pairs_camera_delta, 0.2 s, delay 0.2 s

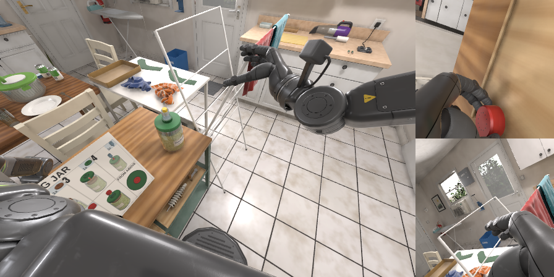R 73 -185 377, -82 -22 53, 42 -86 29, 96, tips 15 -12 123, 21 106 124, 4 106 125, -13 107 122, -28 104 102. L -675 314 615, 28 83 47, 76 -49 42, 38, tips 15 -21 124, 24 -74 125, 6 -75 125, -10 -40 60, -21 -40 54. Base. Camera 703, 0 -64 -77

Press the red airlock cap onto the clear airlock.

R: position x=+0 y=+0 z=+0 | L: position x=+8 y=-33 z=-3 rotation rx=+0.0 ry=+2.5 rz=+2.9 grip=-15 thumb thumb_x=+3 thumb_y=-25 thumb_z=-6 index index_x=-1 index_y=+12 index_z=-2 middle middle_x=+0 middle_y=+12 middle_z=-3 ring ring_x=+0 ring_y=-1 ring_z=-3 little little_x=+0 little_y=-1 little_z=-3 | base forward=+0 left=+0 turn_left=+0.0
